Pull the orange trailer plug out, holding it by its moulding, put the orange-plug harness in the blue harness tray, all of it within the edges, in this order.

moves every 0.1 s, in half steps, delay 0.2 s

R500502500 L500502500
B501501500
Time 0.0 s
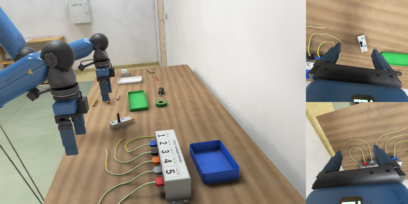C522 R442584398500600500495500600094e366549407 L442595514500600500495500600094e363548517

B504502500
B509504500
B514506500
B518508500
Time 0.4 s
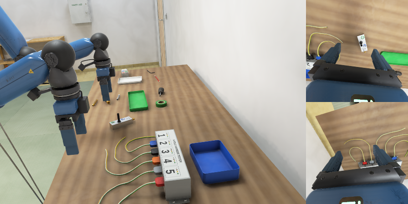C522 R443584399500600500495500600094e367549407 L443595514500600500495500600094e364548517

B521509500
B524511500
B527512500
B529513500
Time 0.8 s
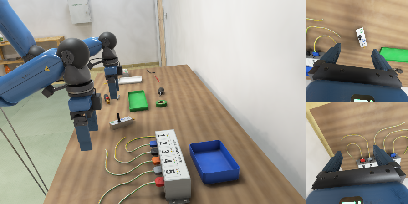C522 R452584403500600500495500600094e374549411 L451595519500600500495500600094e371548521

B531514500
B532515500
B533515500
B534515500
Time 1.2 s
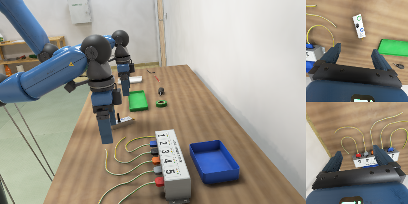C522 R464584410500600500495500600094e387549417 L464595525500600500495500600094e383548527

B533515500
B532514500
B530513500
B528512500
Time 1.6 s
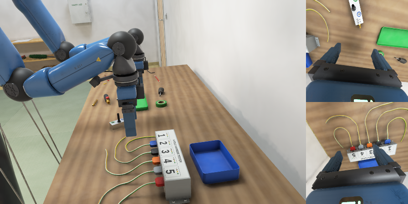C522 R479584418500600500495500600094e401549425 L479595533500600500495500600094e398548535

B525512500
B522510500
B518508500
B515507500
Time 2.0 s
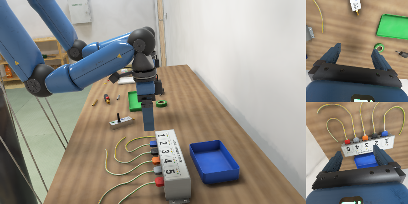C522 R491584423500600500495500600094e414549431 L491595539500600500495500600094e410548541

B511505500
B506502500
hold
hold
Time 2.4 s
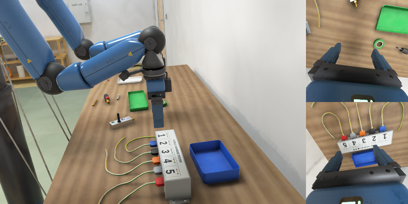C522 R497584427500600500495500600094e420549435 L497595542500600500495500600094e417548545

hold
hold
hold
hold
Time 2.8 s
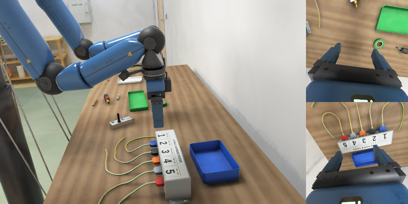C522 R497584426500600500495500600094e421549435 L496595542500600500495500600094e417548545

hold
hold
hold
R493512505501500494486 L510490498500500498500
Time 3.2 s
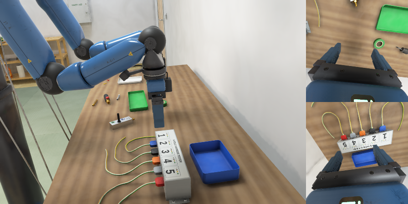C522 R497584427500600500495500600094e421549435 L497595542500600500495500600094e417548545

R486526514500498490464 L524478500499500494500
R481542521502498486500 L536466500501500492500
R480554524501498482460 L544456499500500490500
R478568524501498482471 L554444497500500486500
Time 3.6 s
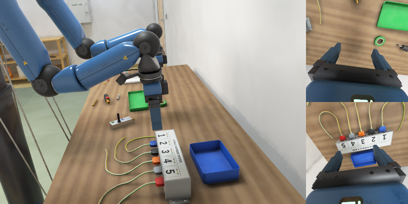C522 R495588428505600500494500600087e417551435 L500592542503600500495500600094e419547545

R479578522501498482481 L562434498499500484500
R483574517502498486500 L566424497499500484500
R486564514502498489500 L566420497499500482500
R491548510501500492500 L562422496499500482500
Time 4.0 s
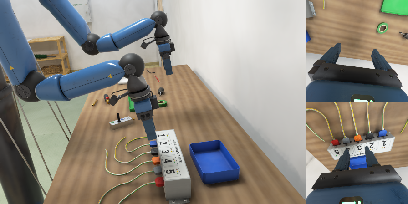C522 R490603434518598501492500600047e402555437 L513578541513599500495501600094e427543544

R495534507501500494500 L554428497499500484500
R497516505 L544438499500500488500
R496506503500500498497 L535448500500500490500
R498502500 L524460500501500492500
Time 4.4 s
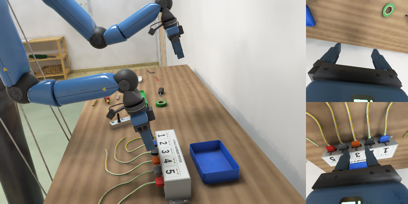C522 R489612436524597502492500600047e395556438 L526561541526597499495502600094e436536544

L516474499499500494500
L508488499
R500502500
hold
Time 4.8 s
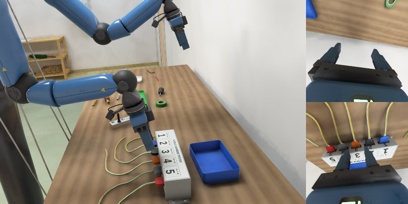C522 R489612436524597502492500600044e394556438 L531552540531595499495503600094e441532544

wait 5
R500504500 L500504500
hold
hold
hold
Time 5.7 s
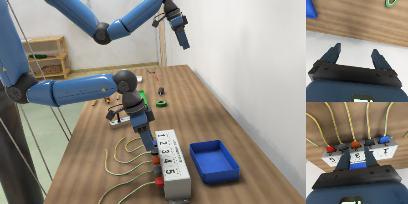C522 R489612436524597502492500600044e394556438 L531553540531595499495503600094e441532544

R502512498500500502500
R502524498501498504500
R504536497499498506500
R505542495499500508500
R507542495499500506500
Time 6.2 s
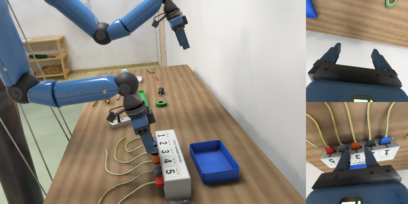C522 R489615435523597502491500600044e396556438 L531553540531595499495503600094e441532544

R506538497499500504500
R504532499
R502530500 L498502500
R502526500500500500500
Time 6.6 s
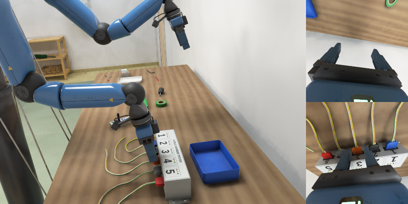C522 R490624434518598502491500600044e401555438 L531553540531595499495503600094e441532544

R502522500
R502514500
hold
hold
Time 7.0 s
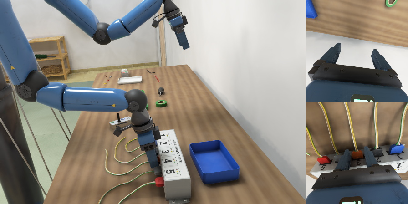C522 R491629434517598502491500600044e403555438 L531553540531595499495503600094e441532544

R498502500500500500477
hold
hold
hold
hold
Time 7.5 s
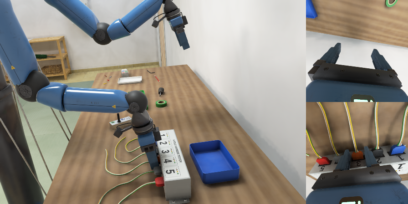C522 R491630434518598502491500600044e403555438 L531553540531595499495503600094e441532544

hold
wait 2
R487502492500496500500
R476502490500494500500
R471502499498504502500
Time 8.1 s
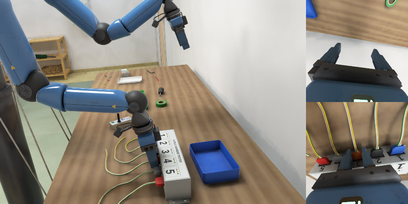C522 R491630435518598502491500600031e403555438 L531553541531595499495503600094e441532544

R470500505499510504500
R469500499501502504500
R470500489501492504500
R467500495499500504500
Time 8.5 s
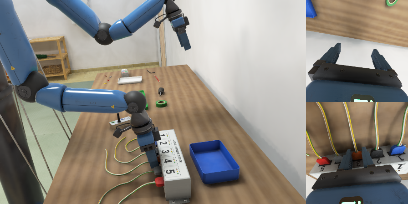C522 R491630435519598501492500600031e400555438 L533554541530595499495503600094e441532544

R466502504499510504500
R465502498499502506500
R465502488501492506500
R463502496499500506500
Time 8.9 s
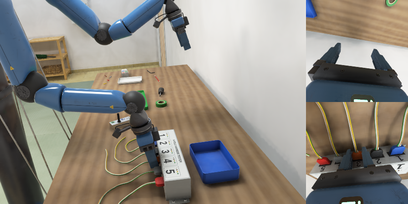C522 R491630435520598501492500600031e400555438 L532554541530595499495503600094e441532544

R462502504497510507500
R463502498501502506500
R463502488501492506500
R467502495499500506500
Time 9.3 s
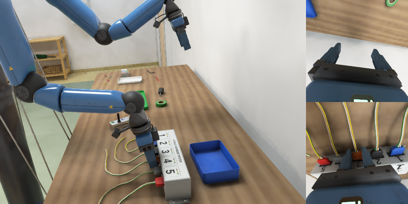C522 R490630435520598501492500600031e399555438 L532554541530595499495503600094e441532544

R488500510500510502500
R498502502500502500500
R504504487500490500500
R505504493500494500500
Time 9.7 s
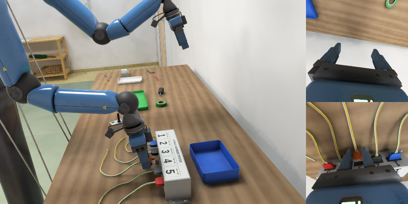C522 R484629434518598502493500600031e396555438 L530552540531595499495503600094e441532544

R501502504500502500500
R497500505500504500500
hold
hold
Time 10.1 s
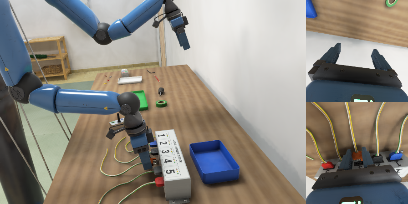C522 R485630433517598502490500599031e396556438 L532553540530595499495503600094e441532544

hold
hold
hold
hold
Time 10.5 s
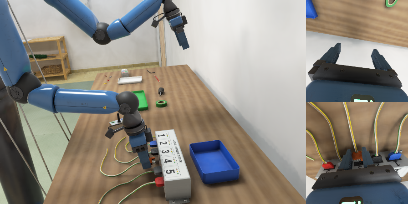C522 R484630434517598502491500600031e396556438 L531553540531595499495503600094e441532544

R500502502
hold
hold
hold
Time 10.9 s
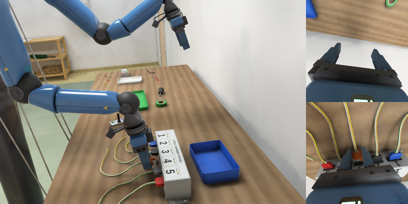C522 R485630434517598502491500600031e397556438 L531553540531595499495503600094e441532544

hold
R494502499
R486502498
R484502499
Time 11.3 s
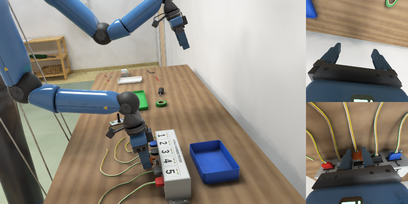C522 R485630434517598502491500600031e397556438 L531553540531595499495503600094e441532544

R484502499
R484502499
R488502498
R492502499
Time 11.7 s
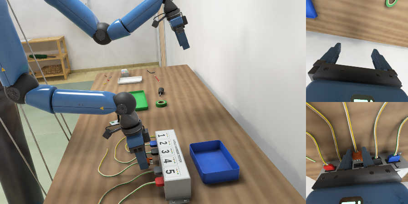C522 R482630434517598502491500600031e393556438 L531553540531595499495503600094e441532544

hold
hold
hold
hold
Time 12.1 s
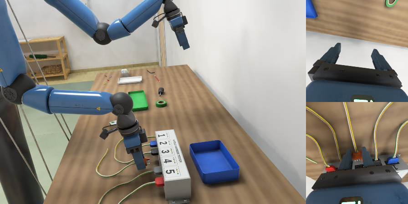C522 R480630433517598502491500600031e391556438 L531553540531595499495503600094e441532544

hold
hold
R498502500
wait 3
R500484498500502498500
R498466498499502496500
R498450498499502494500
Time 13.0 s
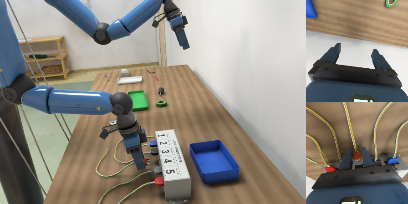C522 R479629433518598502491500600031e391556438 L531553540531595499495503600094e441532544

R498434500497504494500
R498416498497508492500
R499404496498508488500
R501398496498510486500
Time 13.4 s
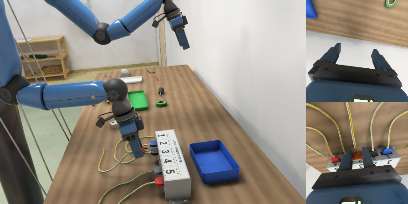C522 R479616433522598500494501600031e387556438 L531553540531595499495503600094e441532544

R503394495495512485500
R505392495495514485500
R511394492495516485500
R516394489495518483500
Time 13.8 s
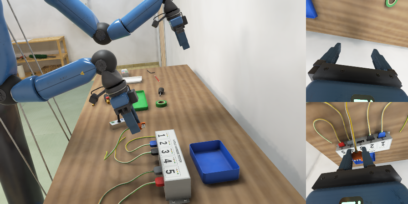C522 R479592432533594495503504600031e383556439 L531553540531595499495503600094e441532544

R520394488495522481500
R528396485495524481500
R536402482493528481500
R543412479491530483500
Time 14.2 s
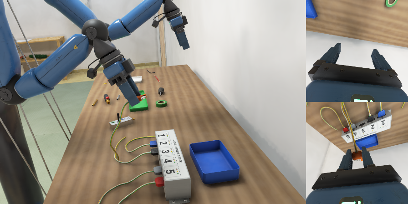C522 R483568430544588486519506598031e386556438 L531553540531595499495503600094e441532544

R549424478491530485500
R554438473492532487500
R560452470492534491500
R567464466491534493500
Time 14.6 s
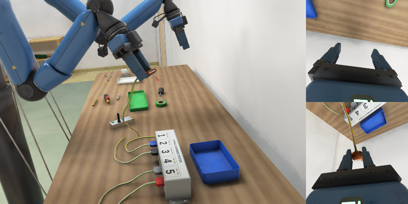C522 R493548425550581470542508591031e402555439 L531553540531595499495503600094e441532544

R573476463489534496500
R579488461489534498500
R583500460490532500500
R588510457488532502500
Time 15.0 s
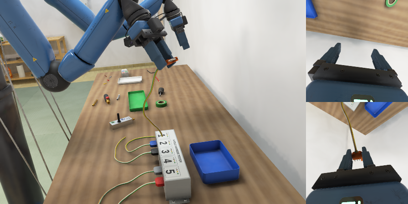C522 R509541417542576451564512575031e420549441 L531553540531595499495503600094e441532544

R590516455488532504500
R586522457490528504500
R581526460490524504500
R567524466493520505500
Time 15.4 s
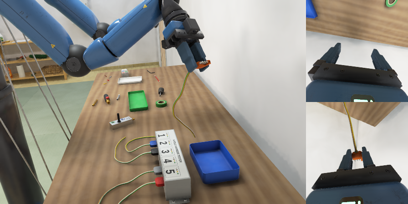C522 R528543407526572436581520555031e439539441 L531553540531595499495503600094e441532544

R555522475495516505500
R539518481496512503500
R524514488498506500500
R511508494498502500500
